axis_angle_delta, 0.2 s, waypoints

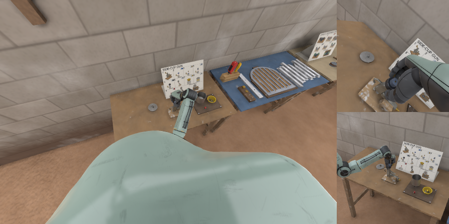R 565 -271 163, -1 0 -100, 99 12 -1, 42, tips 20 25 149, 31 86 150, 8 87 150, -13 48 79. Base. Camera 92 -24 942, 46 -18 -87, -36 -93 0

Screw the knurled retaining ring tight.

position: 0.0 0.0 0.0; rotation: 0.03 -0.01 1.00 18.5; gripper: 4.2; thumb: 0.0 -0.1 0.0; index: 0.0 0.0 0.0; middle: 0.0 0.0 0.0; ring: 0.0 0.0 0.0
base: 0.0 0.0 0.0
